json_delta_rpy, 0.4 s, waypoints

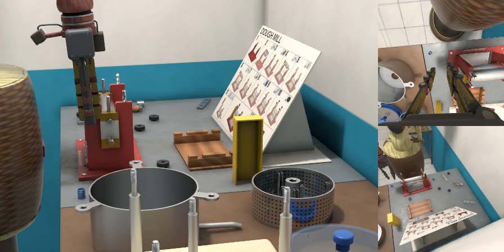R 290 -183 168, 6 0 -100, 15 99 1, 32. Camera 126 -1412 523, 28 91 -30, 95 -30 -1

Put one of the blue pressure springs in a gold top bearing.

{"arm": {"position": {"x": -25.2, "y": -47.0, "z": -106.3}, "rotation": {"roll": 0.0, "pitch": 3.5, "yaw": -1.3}}}
